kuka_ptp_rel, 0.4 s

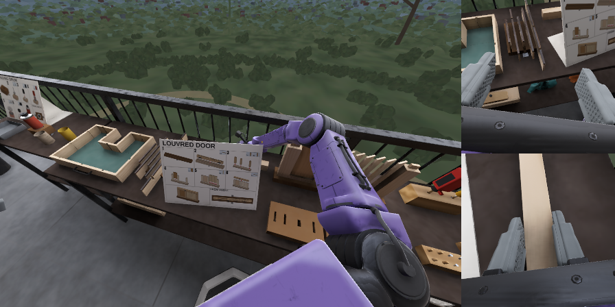R joints 103 30 18 69 70 -40 61, 667 -244 852, 53 63 -57, 77 -64 1, 33. L joints 125 98 74 103 111 80 -82, 489 396 1179, 52 -69 -49, -84 -53 -15, 94. Torso joints 769. Base. Camera 123 -31 1484, 62 -27 -73, -40 -92 0

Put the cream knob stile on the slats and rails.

R: PTP_REL {A1 7.55, A2 1.09, A3 -2.70, A4 5.57, A5 -1.98, A6 0.73, A7 2.49}
R: GRIP(23.5)
L: PTP_REL {A1 0.05, A2 0.29, A3 0.11, A4 0.19, A5 -0.09, A6 0.16, A7 -0.05}
